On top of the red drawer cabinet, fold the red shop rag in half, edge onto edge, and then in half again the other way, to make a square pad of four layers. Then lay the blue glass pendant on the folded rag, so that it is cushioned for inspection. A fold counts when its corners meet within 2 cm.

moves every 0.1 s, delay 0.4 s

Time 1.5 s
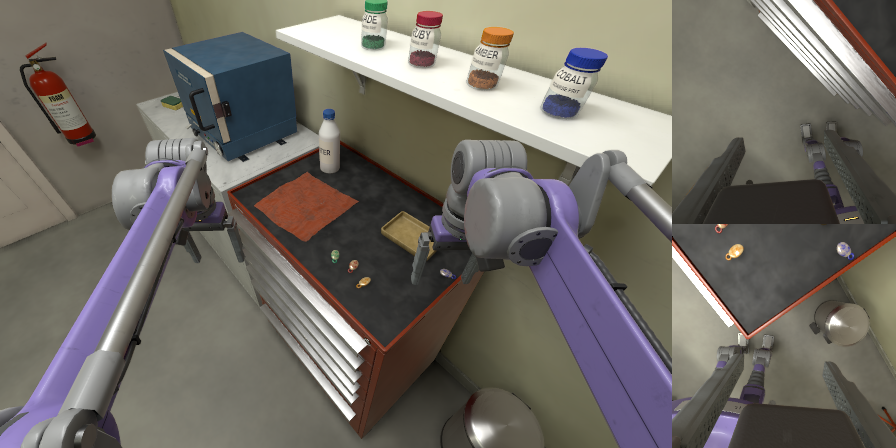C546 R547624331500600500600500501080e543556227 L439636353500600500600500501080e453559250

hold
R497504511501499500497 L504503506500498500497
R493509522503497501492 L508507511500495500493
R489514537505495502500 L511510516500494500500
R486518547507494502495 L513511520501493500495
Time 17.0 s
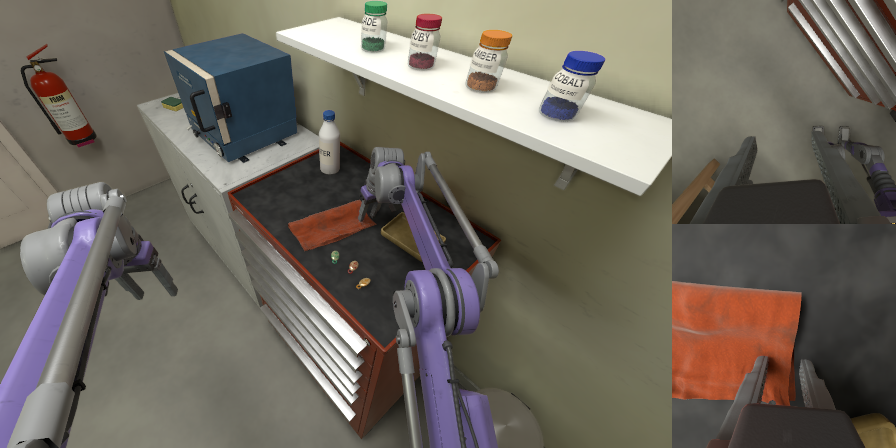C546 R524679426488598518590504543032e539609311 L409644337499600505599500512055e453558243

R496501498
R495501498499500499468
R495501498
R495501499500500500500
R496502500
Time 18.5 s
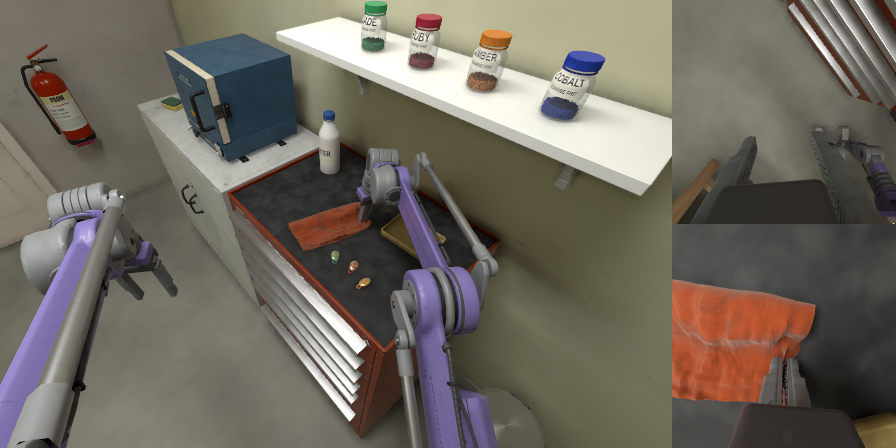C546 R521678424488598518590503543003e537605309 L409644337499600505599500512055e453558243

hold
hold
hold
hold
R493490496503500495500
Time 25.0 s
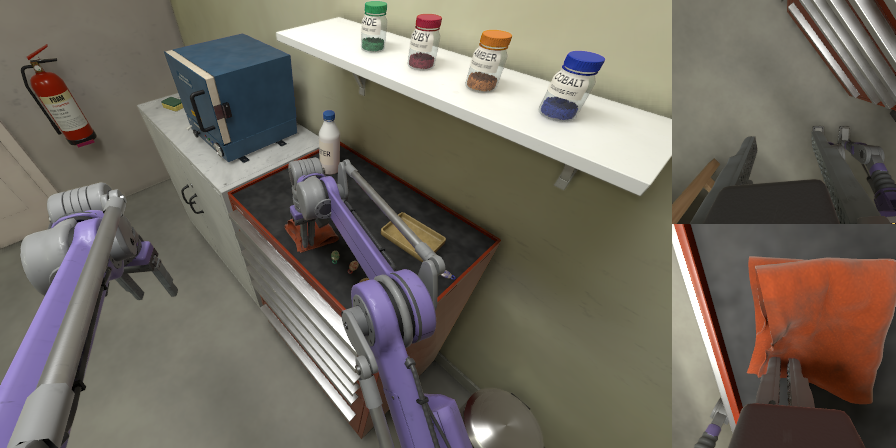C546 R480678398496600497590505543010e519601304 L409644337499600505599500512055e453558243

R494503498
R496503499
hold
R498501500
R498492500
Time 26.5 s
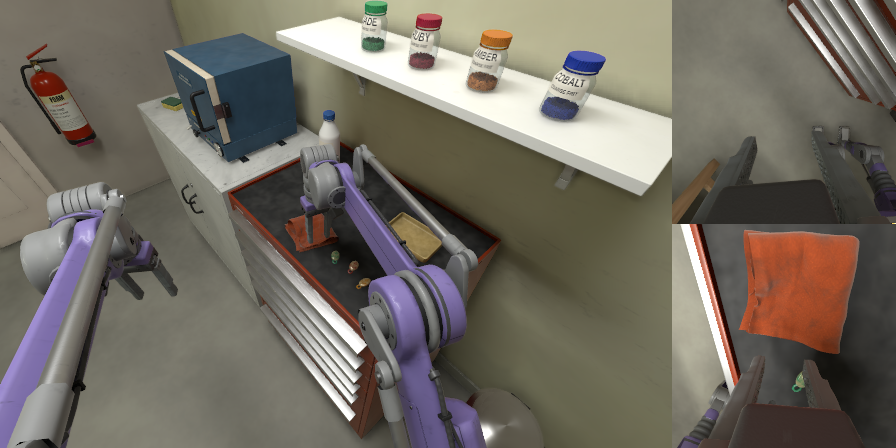C546 R488666394496600498590504544038e525588296 L409644337499600505599500512055e453558243

R558501487501491499500
R557501487501490499500
R557502486500489499500
R558502487500488498500
R558503487501487498500
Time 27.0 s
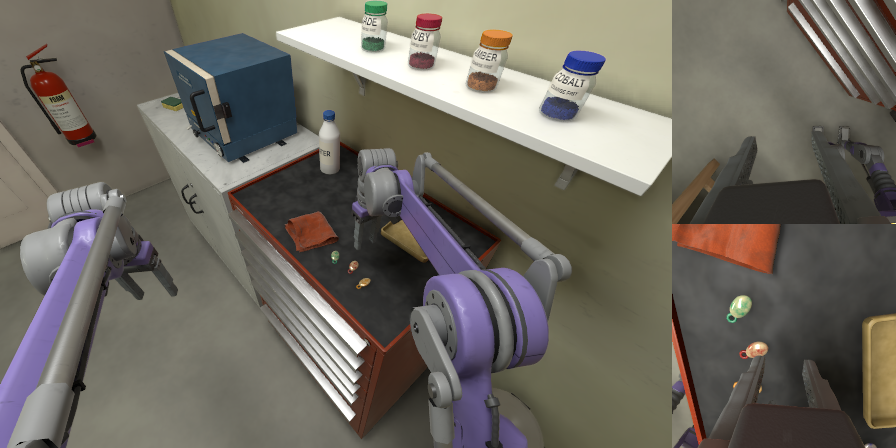C546 R522664386497600498584504554038e537577287 L409644337499600505599500512055e453558243

R555504487501487499500
R551504488500487499500
R540504491500490499500
R527503494501493499500
R514502497500496499500
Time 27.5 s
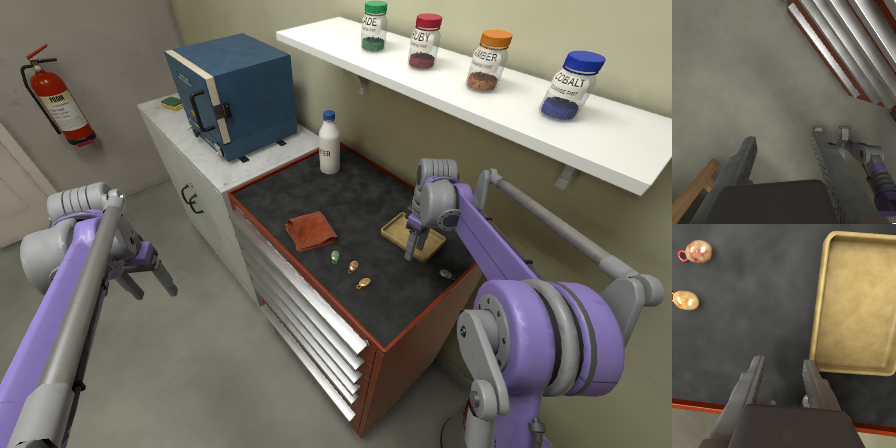C546 R554665378499600499570501571038e547572280 L409644337499600505599500512055e453558243

hold
hold
hold
hold
R500511497501495500500
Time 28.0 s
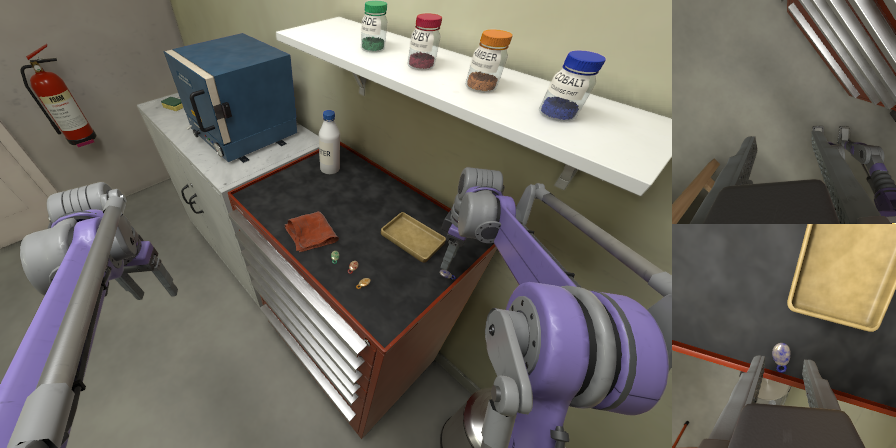C546 R572667374500600500558500582038e552571279 L409644337499600505599500512055e453558243

R501522495501492500500
R501523496501494500500
R500520498500497500500
R500517499
R500514500
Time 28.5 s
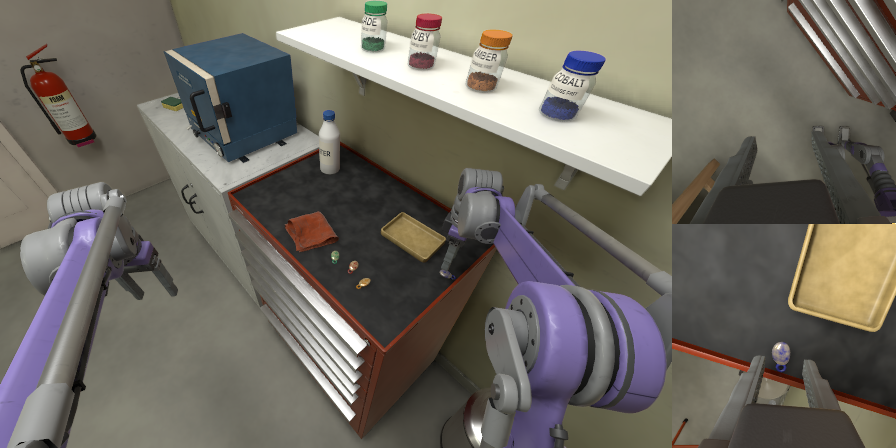C546 R572668374500600500555500583038e552571279 L409644337499600505599500512055e453558243

R500508500
R500502500
R500500500500500500479
hold
hold
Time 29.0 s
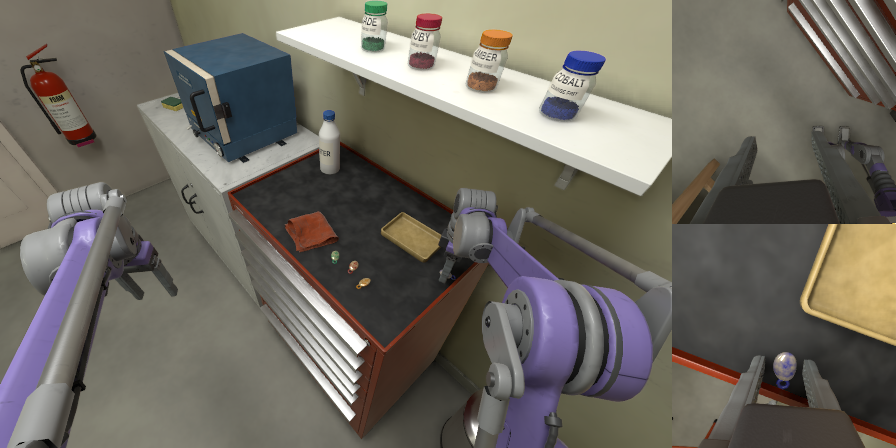C546 R573678372500600500550500586038e553573282 L409644337499600505599500512055e453558243

hold
hold
hold
R500500500500500500492
hold
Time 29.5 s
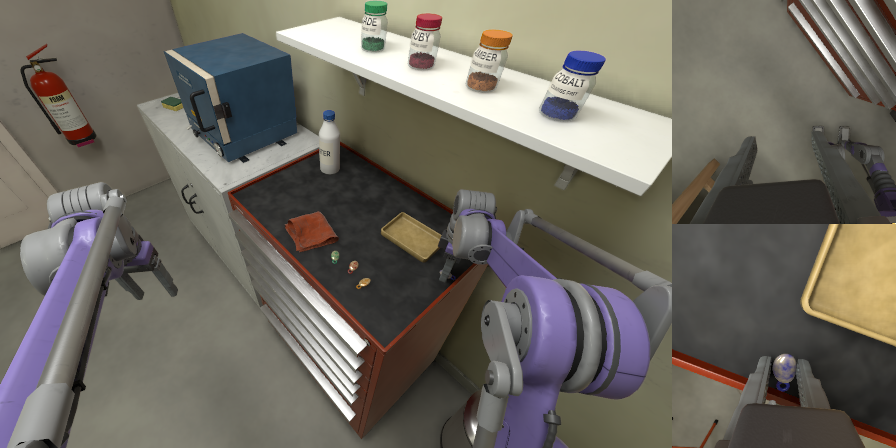C546 R573679372500600500550500586023e553573282 L409644337499600505599500512055e453558243

R500500500500500500504
hold
hold
hold
hold
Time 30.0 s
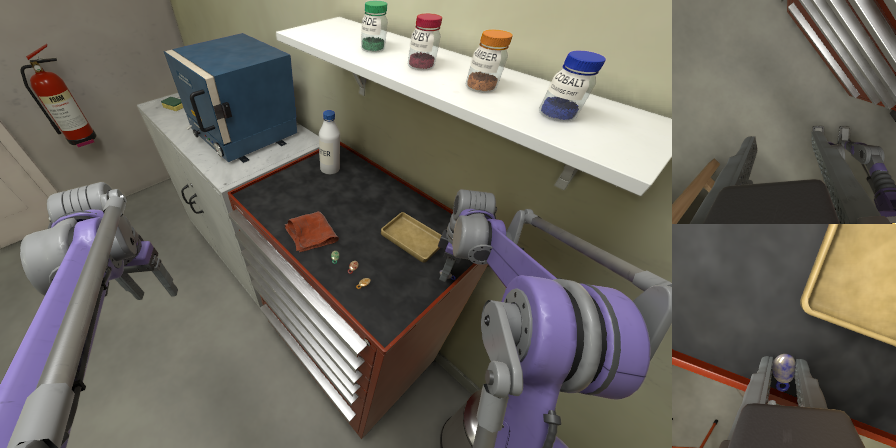C546 R573679372500600500550500586022e553573282 L409644337499600505599500512055e453558243

R497489501
R493478503
R484475506
R476478509
R465483514501501500500
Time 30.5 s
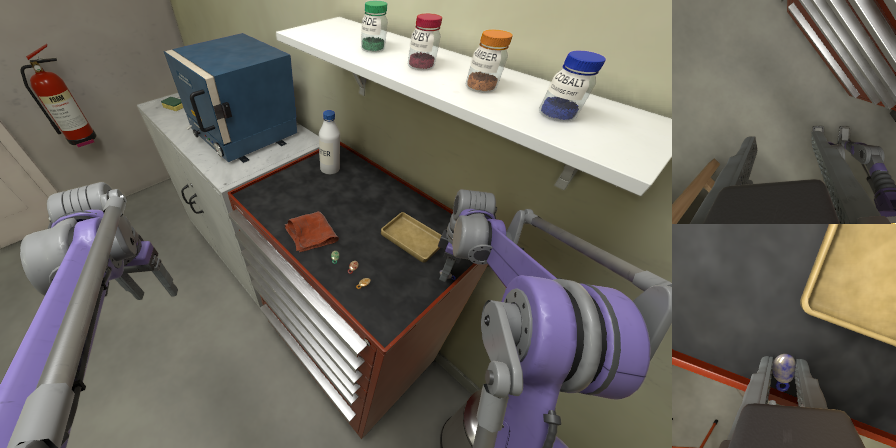C546 R573679372500600500550500586022e553573282 L409644337499600505599500512055e453558243

R455488518501502501500
R450492519501503501500
R450495519501504501500
R450498520501504502500
R449500520501505503500
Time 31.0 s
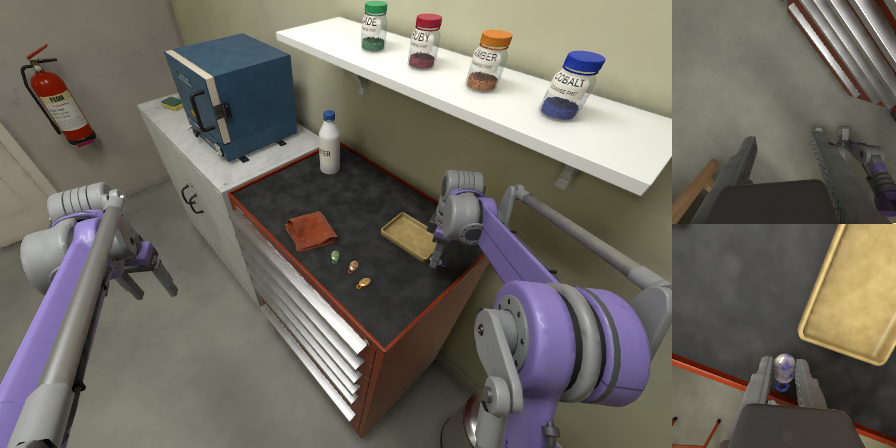C546 R564669376500600500550500586022e549571280 L409644337499600505599500512055e453558243

R449501520502506503500
R449500520502505502500
R449500520502505502500
R450500520502505502500
R450500520502505502500
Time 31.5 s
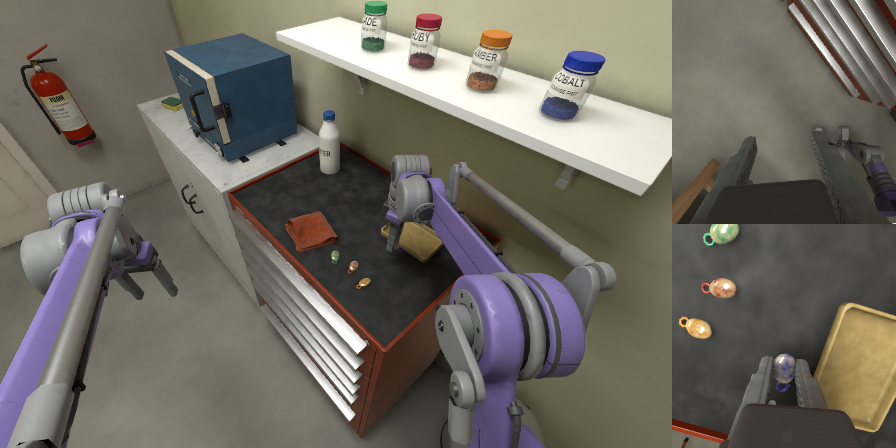C546 R535666387498600502557500582022e541576286 L409644337499600505599500512055e453558243

R450501520502505502500
R450504520501504502500
R451508519501503502500
R458512516
R466516513
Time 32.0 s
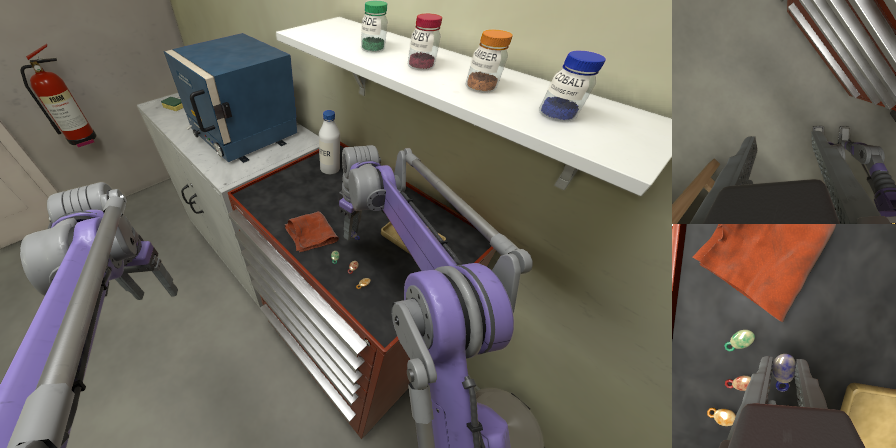C546 R508666398495600506565499576022e532585294 L409644337499600505599500512055e453558243

R477518510
R486518506
R494516503
R499512501
R501507500
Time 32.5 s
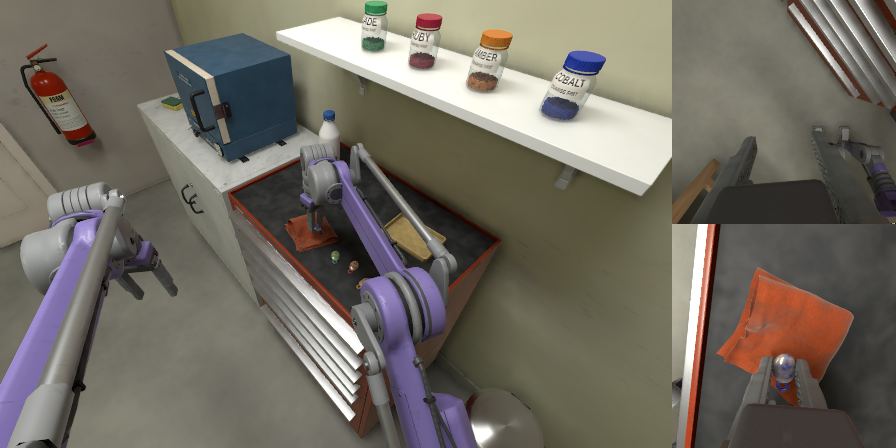C546 R484671407493600507568499573022e521602304 L409644337499600505599500512055e453558243

hold
hold
R500500500500500500510
hold
hold
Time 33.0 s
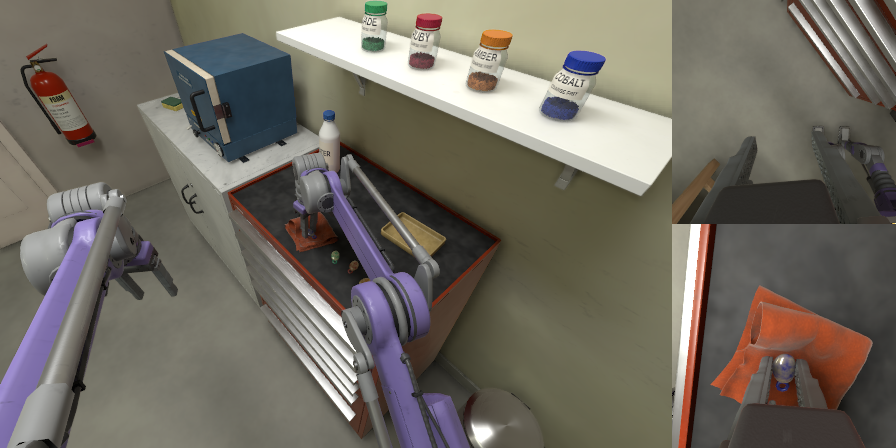C546 R480678409493599507568499573022e519607306 L409644337499600505599500512055e453558243

hold
R500498500
R500489500
R500478499500500500509
R501470495
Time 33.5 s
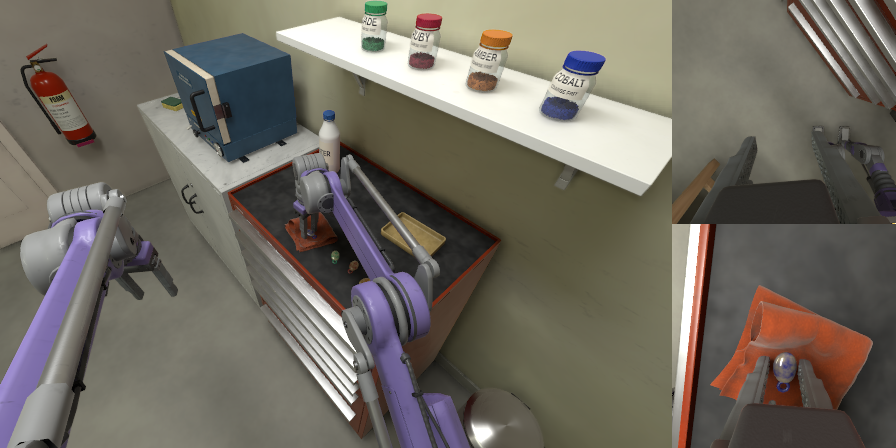C546 R480678409493599507568499573029e519607306 L409644337499600505599500512055e453558243

R503466490500500500517
R507466482
R510471474500500500517
R510479472
R509486475
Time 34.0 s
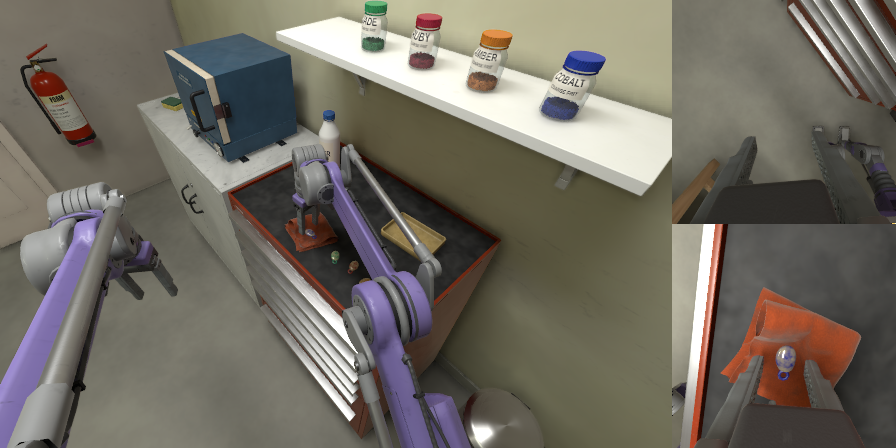C546 R480670408493599507568499573041e519605305 L409644337499600505599500512055e453558243

R505493485
hold
R500500500
hold
hold
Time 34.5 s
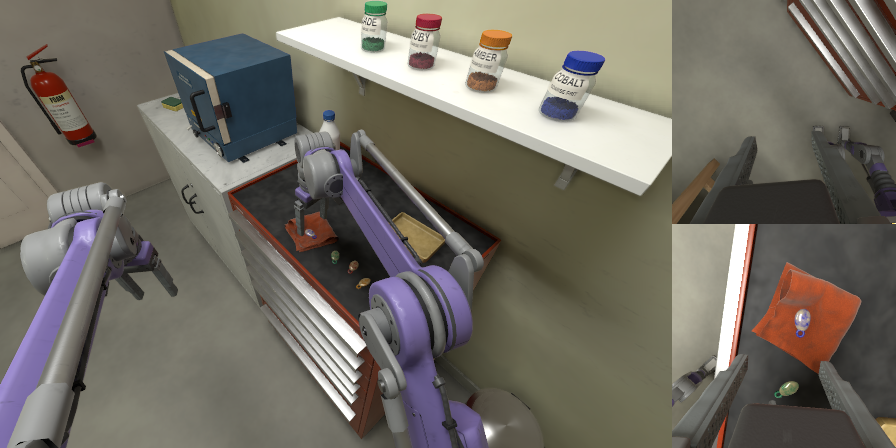C546 R485656396493599508568499573072e524586294 L409644337499600505599500512055e453558243

hold
hold
hold
hold
hold
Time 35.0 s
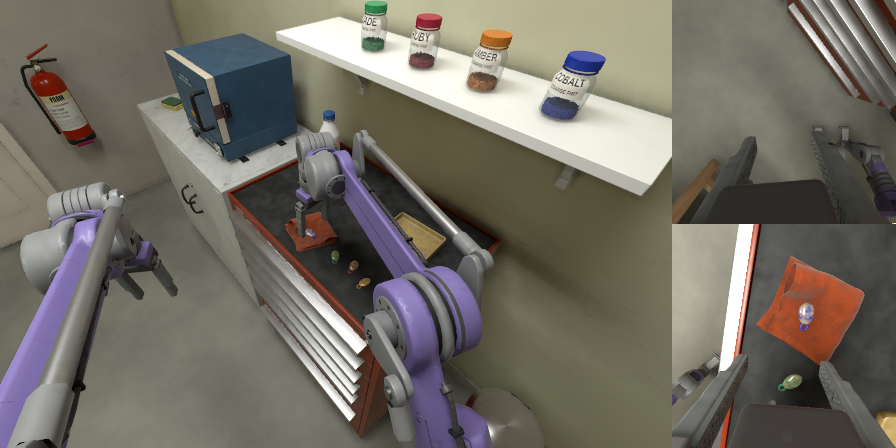C546 R485656395493599507568499573072e524584292 L409644337499600505599500512055e453558243

hold
hold
hold
hold
hold
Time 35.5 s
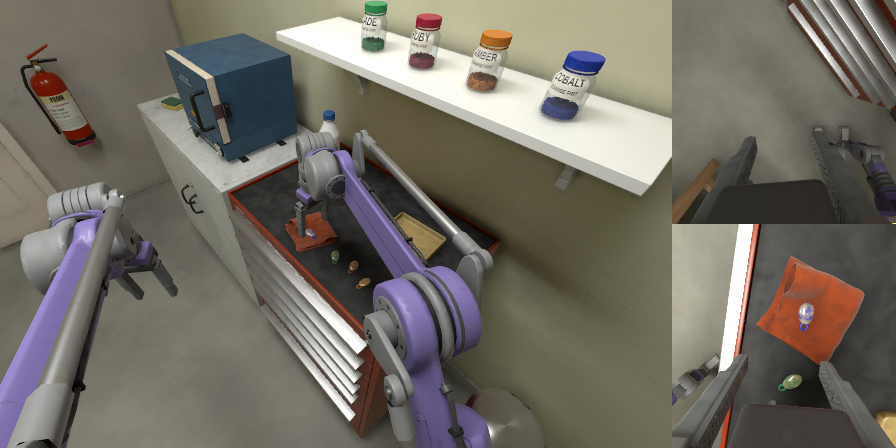C546 R485656395493599507568499573072e524584292 L409644337499600505599500512055e453558243

hold
hold
hold
hold
hold
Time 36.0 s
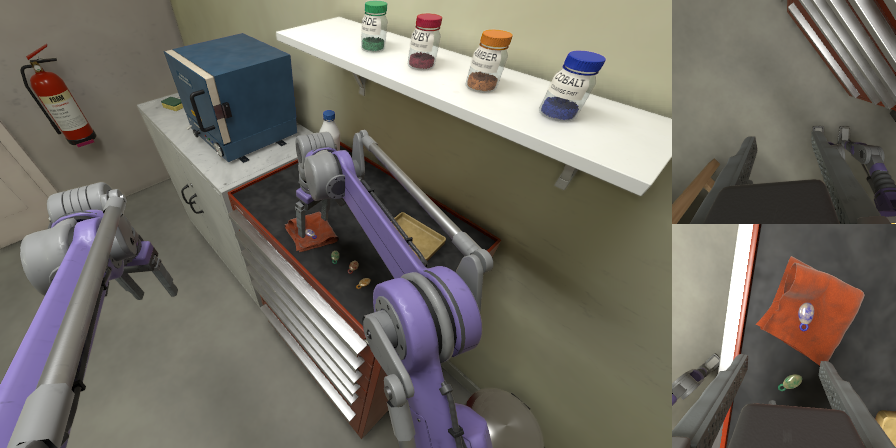C546 R485656395493599507568499573072e524584292 L409644337499600505599500512055e453558243

done
